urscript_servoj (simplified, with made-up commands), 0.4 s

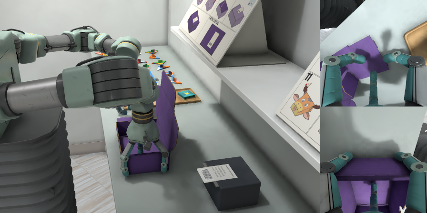R joints 105 18 -120 104 -102 75 87, 462 -67 778, 0 -2 -100, -89 46 -1, 109, tips 0 -63 147, 55 32 146, -53 31 146. L joints 76 53 -77 114 -129 108 118, 446 240 793, 1 -11 -99, -5 99 -11, 43, tips 0 32 134, 25 -14 132, -25 -15 132. Torso joints 235. Base. Camera 388 -908 1386, 13 89 -44, 99 -14 1
right: servoj([1.8410, 0.3068, -2.0961, 1.8171, -1.7795, 1.3110, 1.5140])
right: rq_move(59)
right: set_thumb([0.000, -0.063, 0.147])
right: set_index([0.055, 0.032, 0.146])
right: set_middle([-0.053, 0.031, 0.146])
left: servoj([1.3320, 0.9258, -1.3458, 1.9954, -2.2467, 1.8936, 2.0596])
left: rq_move(177)
left: set_thumb([0.000, 0.032, 0.134])
left: set_index([0.025, -0.014, 0.132])
left: set_middle([-0.025, -0.015, 0.132])
set_torso([0.235])
set_base([0.000, 0.000, 0.0000])

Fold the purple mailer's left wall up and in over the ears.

right: servoj([1.8374, 0.2870, -2.1089, 1.8070, -1.7848, 1.3223, 1.5188])
right: rq_move(54)
right: set_index([0.055, 0.032, 0.147])
right: set_middle([-0.057, 0.032, 0.147])
left: servoj([1.2902, 0.9232, -1.3517, 1.9885, -2.2678, 1.8560, 2.0705])
left: rq_move(182)
left: set_thumb([0.000, 0.030, 0.132])
left: set_index([0.024, -0.014, 0.132])
left: set_middle([-0.024, -0.014, 0.132])
